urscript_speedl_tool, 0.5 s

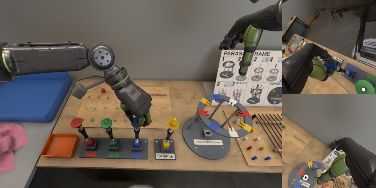R 252 214 322, 0 100 0, 0 0 100, 96, tips 15 -12 123, 21 106 124, 4 106 125, -13 107 122, -28 104 102. L -18 390 223, 0 100 -1, -82 1 57, 13, tips 14 -32 123, 24 -56 124, 7 -63 126, -10 -43 56, -22 -42 51. Base. Head 0 49. Camera 625, 0 75 66, 100 0 0

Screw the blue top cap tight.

speedl(in_tool([0.000, 0.000, 0.000, 0.00, 0.00, 0.00]), a=5) # right
rq_move(0) # right
set_thumb([0.000, 0.000, 0.000]) # right
set_index([0.000, 0.000, 0.000]) # right
set_middle([0.000, 0.000, 0.000]) # right
set_ring([0.000, 0.000, 0.000]) # right
set_little([0.000, 0.000, 0.000]) # right
speedl(in_tool([0.005, 0.002, -0.003, 0.00, 0.01, -0.43]), a=5) # left
rq_move(254) # left
set_thumb([0.013, 0.049, 0.022]) # left
set_index([0.003, -0.015, 0.006]) # left
set_middle([0.003, -0.033, 0.016]) # left
set_ring([0.000, 0.000, 0.000]) # left
set_little([0.000, 0.000, 0.000]) # left
set_base([0.000, 0.000, 0.000])
set_head([0.00, 0.00])
